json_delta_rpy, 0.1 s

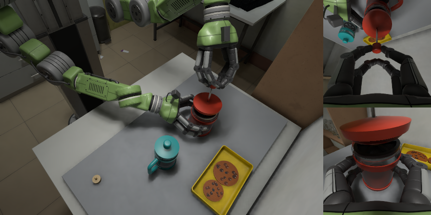R 695 91 69, 78 58 -25, 60 -80 0, 80, tips 18 -48 147, 18 48 147, -18 48 146, -18 -48 146. L 699 92 244, 50 -31 -81, 54 84 0, 14, tips 18 14 146, 18 -17 146, -18 -4 145, -18 4 145. Base. Camera 825 -265 600, -39 44 -81, 71 70 4

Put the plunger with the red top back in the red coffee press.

{"right": {"grip": 0.52, "thumb": {"thumb_x": 0.0, "thumb_y": -1.5, "thumb_z": 0.5}, "index": {"index_x": 0.0, "index_y": 1.7, "index_z": 0.5}, "middle": {"middle_x": 0.0, "middle_y": 1.5, "middle_z": 0.5}, "ring": {"ring_x": 0.0, "ring_y": -2.1, "ring_z": 0.4}}, "left": {"position": {"x": 1.8, "y": -1.5, "z": -1.1}, "rotation": {"roll": 0.3, "pitch": 0.7, "yaw": 0.0}, "grip": 0.00}}
